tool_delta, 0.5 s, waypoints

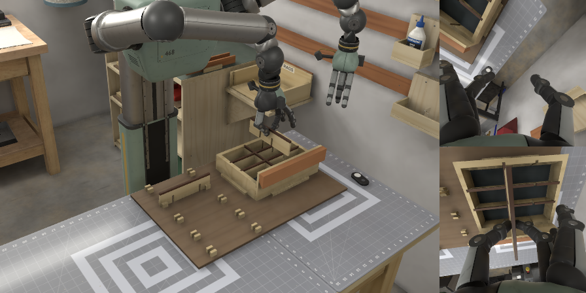R 173 720 1223, 9 99 5, 79 -10 61, 0, tips 0 -9 144, 23 80 145, 0 8 145, -23 77 145. L 406 661 1371, 1 100 0, 32 0 95, 63, tips 0 42 145, 23 -100 131, 0 -39 147, -23 -103 129. Base. Camera 890, 2 54 84, 100 -4 0

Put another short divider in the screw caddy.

R515574529500499500500t500519489i500500500m500470481r500500500 L500500500500500500501t500501500i500497497m500500500r500500500 B500500500
